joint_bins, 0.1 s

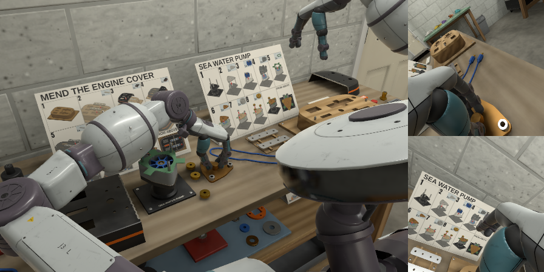R joints 140 59 -61 95 79 -99 32, 752 -379 344, 0 0 -100, 100 0 0, 119, tips 21 -12 152, 30 128 154, 6 128 154. L joints 124 36 -80 100 107 -63 -29, 711 -41 32, 0 -4 -100, 0 100 -4, 15, tips 22 -40 153, 33 -75 154, 9 -75 154. Torso joints 270. Camera -56 305 632, 80 -33 -51, -39 -92 -2

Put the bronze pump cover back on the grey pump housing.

128 128 128 128 128 128 128 255 128 128 128 128 128 128 128 128 128 128 128 129 128 128 127 128 0 128 126 127 128 128 128 128 128 128 128
